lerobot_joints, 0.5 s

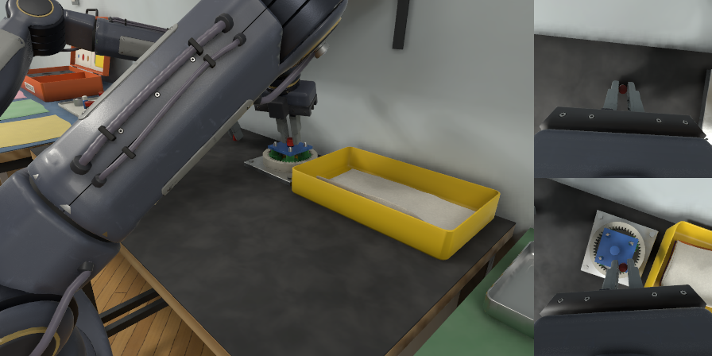R joints -2 50 39 71 -56 63 -153, 619 -22 899, 35 13 -93, 35 -94 0, 14. L joints 19 50 38 71 -61 54 -153, 678 222 838, 42 -2 -90, -5 -100 0, 14. Torso joints 388. Base. Camera 60 -515 1144, 64 65 -41, 71 -71 -1
{"right_j1.pos": -1.8, "right_j2.pos": 49.8, "right_j3.pos": 38.6, "right_j4.pos": 71.0, "right_j5.pos": -55.8, "right_j6.pos": 63.0, "right_j7.pos": -152.8, "right_grip.pos": 13, "left_j1.pos": 18.9, "left_j2.pos": 50.0, "left_j3.pos": 37.8, "left_j4.pos": 70.5, "left_j5.pos": -61.2, "left_j6.pos": 53.6, "left_j7.pos": -152.6, "left_grip.pos": 13, "t1.pos": 387.6, "forward.pos": 0.0, "left.pos": 0.0, "turn_left.pos": 0.0}

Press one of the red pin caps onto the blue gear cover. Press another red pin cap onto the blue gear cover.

{"right_j1.pos": -1.5, "right_j2.pos": 49.9, "right_j3.pos": 38.4, "right_j4.pos": 71.8, "right_j5.pos": -56.1, "right_j6.pos": 62.3, "right_j7.pos": -152.4, "right_grip.pos": 0, "left_j1.pos": 18.9, "left_j2.pos": 50.0, "left_j3.pos": 37.8, "left_j4.pos": 70.5, "left_j5.pos": -61.2, "left_j6.pos": 53.6, "left_j7.pos": -152.6, "left_grip.pos": 0, "t1.pos": 387.7, "forward.pos": 0.0, "left.pos": 0.0, "turn_left.pos": 0.0}
